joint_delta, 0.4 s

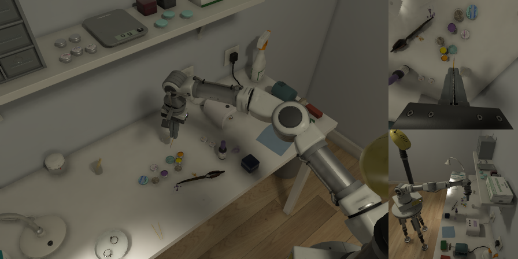R joints -32 73 63 46 118 -78 -93, 446 550 106, 7 9 -99, 24 96 11, 2. Torso joints 216. Camera -275 372 922, 68 10 -73, 14 -99 -1

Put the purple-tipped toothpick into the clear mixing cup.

R451505441467398570469504
